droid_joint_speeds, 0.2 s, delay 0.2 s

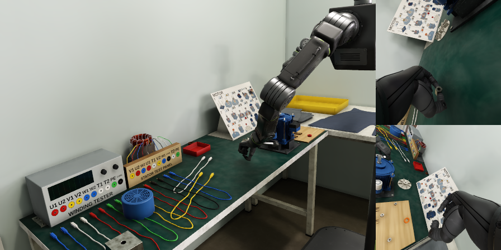R joints 58 74 -69 102 90 -47 -18, 508 -315 321, 0 0 -100, 76 65 0, 13, tips 14 22 90, 14 57 92, 5 37 62, -8 34 55, -18 33 50. L joints 28 48 -85 85 -24 -32 71, 437 253 19, 23 26 -94, -85 52 -7, 4, tips 14 -26 90, 15 -49 92, 5 -37 56, -8 -35 50, -18 -34 45. Torso joints 871. Base. Camera -338 1377 627, 68 -67 -29, -72 -69 -8

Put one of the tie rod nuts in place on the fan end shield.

[0.00, 0.00, 0.00, 0.00, 0.00, 0.00, 0.00, 0.84, 0.000, 0.000, 0.000, 0.000, 0.000, 0.000, 0.000, 0.000, 0.000, 0.000, 0.000, 0.000, 0.000, 0.000, 0.000, 0.22, 0.01, -0.19, -0.35, 0.49, 0.87, 0.14, 0.99, 0.000, 0.000, 0.000, 0.005, 0.001, -0.004, 0.000, 0.000, 0.000, 0.000, 0.000, 0.000, 0.000, 0.000, 0.000, 0.000, 0.000, 0.000, 0.00]
